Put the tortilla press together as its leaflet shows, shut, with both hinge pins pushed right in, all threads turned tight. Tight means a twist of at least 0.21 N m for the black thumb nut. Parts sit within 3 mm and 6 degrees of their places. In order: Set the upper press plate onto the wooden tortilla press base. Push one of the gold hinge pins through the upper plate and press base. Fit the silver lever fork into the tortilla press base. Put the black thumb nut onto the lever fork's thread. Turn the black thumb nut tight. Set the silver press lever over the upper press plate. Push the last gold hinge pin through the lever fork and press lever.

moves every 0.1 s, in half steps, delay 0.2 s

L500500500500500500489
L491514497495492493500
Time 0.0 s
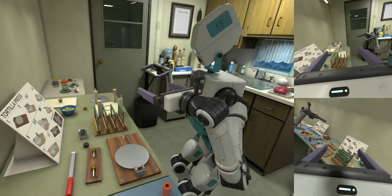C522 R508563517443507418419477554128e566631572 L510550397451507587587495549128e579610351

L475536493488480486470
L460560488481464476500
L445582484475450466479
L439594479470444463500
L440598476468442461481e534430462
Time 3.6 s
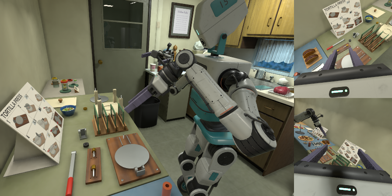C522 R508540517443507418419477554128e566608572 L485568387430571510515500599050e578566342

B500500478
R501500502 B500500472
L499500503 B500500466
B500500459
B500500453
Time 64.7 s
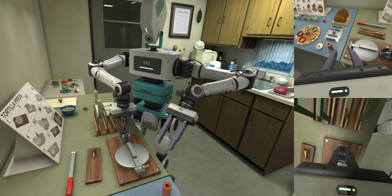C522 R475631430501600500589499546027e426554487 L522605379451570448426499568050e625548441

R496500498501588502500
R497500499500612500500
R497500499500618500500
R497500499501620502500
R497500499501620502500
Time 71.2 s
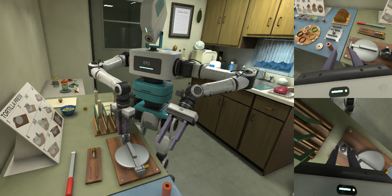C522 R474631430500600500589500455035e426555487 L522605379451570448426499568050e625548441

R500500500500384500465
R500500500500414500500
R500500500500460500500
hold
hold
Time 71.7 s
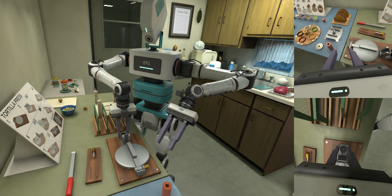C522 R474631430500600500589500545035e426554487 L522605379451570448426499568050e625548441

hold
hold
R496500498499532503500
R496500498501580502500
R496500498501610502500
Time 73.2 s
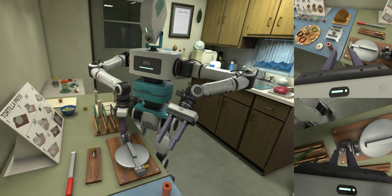C522 R475631430500600500479500402026e426556487 L522605379451570448426499568050e625548441

R496500498501620502500
R498500497500620500500
R498500497500620500500
R496500498500620500500
R496500498500620500500
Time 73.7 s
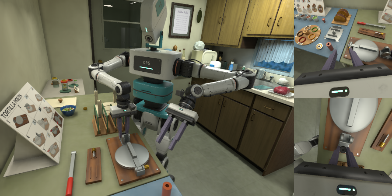C522 R475631430500600500403500474026e426559487 L522605379451570448426499568050e625548441

R496500498500620500500
R496500498500620500500
R496500498500620500500
R496500498500620500500
R496500498500620500500
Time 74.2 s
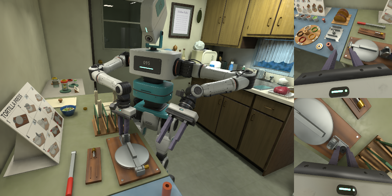C522 R475631430500600500434500575026e426561487 L522605379451570448426499568050e625548441

R496500498500620500500
R496500498500620500500
R496500498500620500500
R496500498500588500500
R496500498500542500500
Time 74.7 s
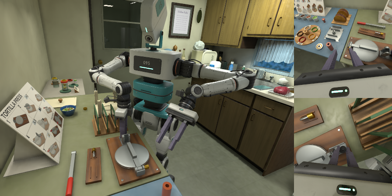C522 R475631430500600500538500593026e427564488 L522605379451570448426499568050e625548441

hold
hold
R496500498500502500510
R496500498500502500509
hold
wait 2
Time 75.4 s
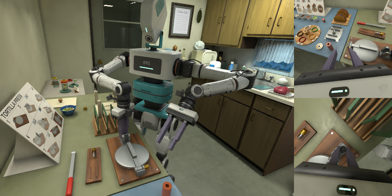C522 R475631430500600500554500584026e427564488 L522605379451570448426499568050e625548441

hold
hold
R500500500500468500500
R500500500500422500500
R500500500499392498500
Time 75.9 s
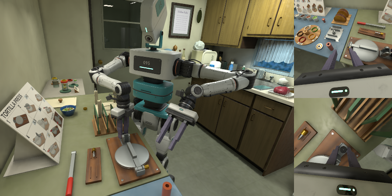C522 R474631430500600500552500586035e427564488 L522605379451570448426499568050e625548441

R500500500499384498500
R500500500500384500500
R500500500498384501500
R502500499500382500500
R500500500500382500500
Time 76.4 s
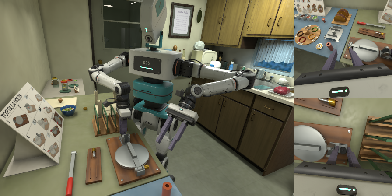C522 R474631430500600500454500589035e426562488 L522605379451570448426499568050e625548441

R500500500500384500500
R498498501500384500500
R500500500499382498500
R500500500499382498500
R500500500500384500500
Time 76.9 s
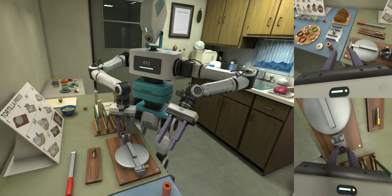C522 R474631430500600500400500498035e426559487 L522605379451570448426499568050e625548441

R500500500500384500500
R500500500500384500500
R500500500498384501500
R500500500499382498500
R500500500500382500500
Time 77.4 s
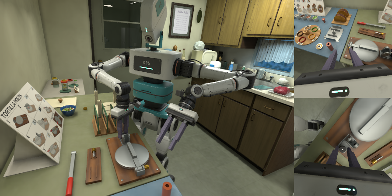C522 R474631430500600500467500406035e426557487 L522605379451570448426499568050e625548441

R500500500500384500500
R503500501500384500500
R500500500500384500500
R500500500500382500500
R499500498500382500500
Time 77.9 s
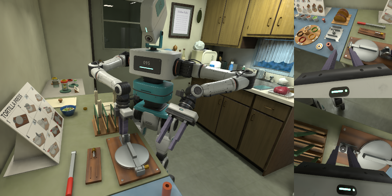C522 R474631430500600500569500428035e426555487 L522605379451570448426499568050e625548441

R500500500500384500500
R500500500500384500500
R500500500498384501465
R500500500498414501500
R500500500500460500500
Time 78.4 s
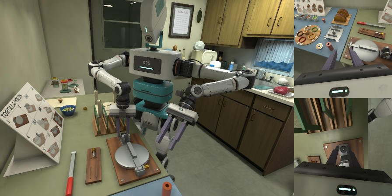C522 R474631430500600500598500519035e426554487 L522605379451570448426499568050e625548441

hold
hold
hold
hold
R496500498500532500500
R496500498500580500500
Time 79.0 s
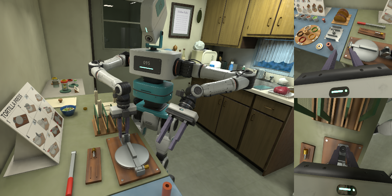C522 R475631430500600500589500547026e426554487 L522605379451570448426499568050e625548441

R496500498500610500500
R496500498500618500500
R497500499500620500500
R497500499500620500500
R497500499502618499500
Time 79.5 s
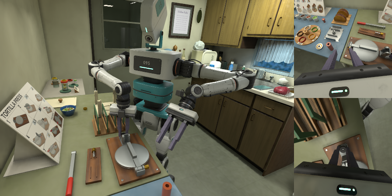C522 R475631430500600500597500478026e426555487 L522605379451570448426499568050e625548441

R497500499502618499500
R497500499500618500500
R497500499500618500500
R498500497500616500500
R498500497502616499500
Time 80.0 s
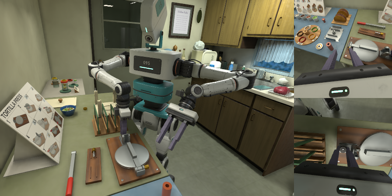C522 R475631430500600500522500403026e426556487 L522605379451570448426499568050e625548441

R498500497502618499500e501514502
R498500497500618500500
R498500497500618500500
R498500497500618500500
R498500497502616499500
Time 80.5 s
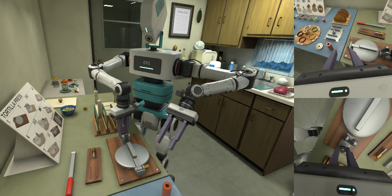C522 R475631430500600500416500445026e426559487 L522605379451570448426499568050e625547441

R498500497502616499500
R498500497500618500500
R495500496500618500500
R495500496500618500500
R495500496500618500500
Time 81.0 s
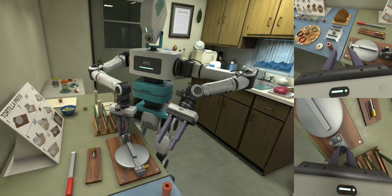C522 R475631430500600500414500550026e426561488 L522605379451570448426499568050e625547441

R495500496501618502500
R495500496501618502500
R496500498501618502500
R496500498501616502500
R496500498501586502500
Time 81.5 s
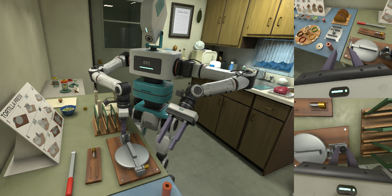C522 R475631430500600500496500600026e426563488 L522605379451570448426499568050e625547441

R496500498500540500500
hold
hold
R500500500
hold
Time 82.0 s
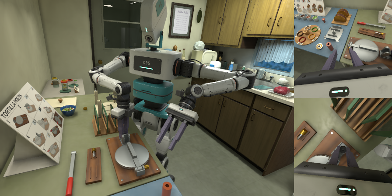C522 R475631430500600500554500584026e427564488 L522605379451570448426499568050e625547441

hold
hold
R500500500500500500510
R500500500500500500509
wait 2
R500500500500494500500
R497500499500460500500
R496500498501420502500
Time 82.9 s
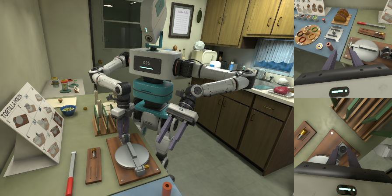C522 R475631430500600500553500585035e427564488 L522605379451570448426499568050e625547441

R496500498500400500500
R500500500500396500500
R498500501500396500500
R501498502500396500500
R500500500500398500500
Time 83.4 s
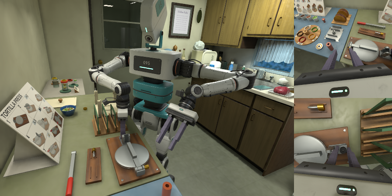C522 R474631430500600500478500597035e426562488 L522605379451570448426499568050e625547441

R500500500500398500500
R502500499499396498500
R502500499499396498500
R500500500500396500500
R500500500500396500500
